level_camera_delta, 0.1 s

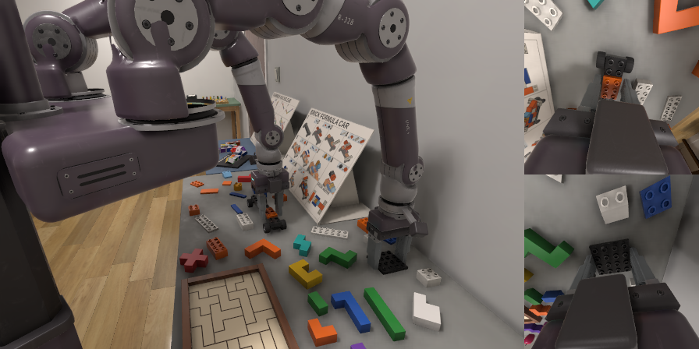R 272 434 554, -1 100 0, 96 1 27, 63. L 11 403 735, 0 100 0, -95 0 -32, 39. Base. Camera 447, -1 37 93, 100 3 0

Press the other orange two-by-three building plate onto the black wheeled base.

R500490500500500500490 L499491501 B500500500
